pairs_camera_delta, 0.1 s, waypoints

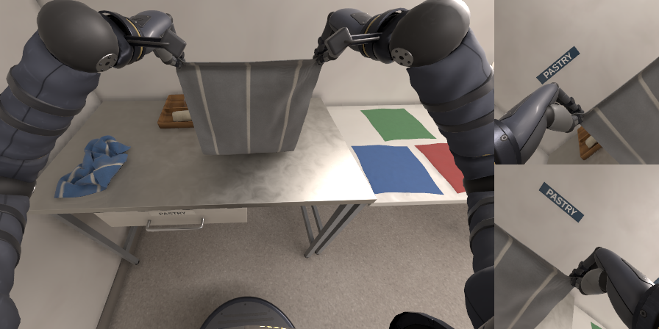R 167 -247 438, -13 9 99, -18 -98 6, 0, tips 13 42 124, 21 50 126, 2 47 126, -12 47 122, -27 49 109. L -154 -237 430, 9 8 99, -12 99 -7, 0, tips 13 -39 124, 21 -49 125, 5 -50 126, -12 -47 122, -28 -49 109. Base. Head -3 49. Camera 1437, 0 -66 -75

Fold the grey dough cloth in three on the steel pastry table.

R: position x=+1 y=+23 z=-1 rotation rx=-1.5 ry=-0.3 rz=-1.1 thumb thumb_x=+6 thumb_y=+30 thumb_z=-15 index index_x=-2 index_y=-19 index_z=-9 middle middle_x=+3 middle_y=-9 middle_z=-5 ring ring_x=+0 ring_y=+0 ring_z=+0 little little_x=+0 little_y=+0 little_z=+0 | L: position x=+0 y=+23 z=-1 rotation rx=-0.8 ry=+0.3 rz=+0.5 thumb thumb_x=+5 thumb_y=-30 thumb_z=-14 index index_x=-2 index_y=+18 index_z=-8 middle middle_x=+0 middle_y=+10 middle_z=-5 little little_x=+0 little_y=+0 little_z=+0 | base forward=+0 left=+0 turn_left=+0.0
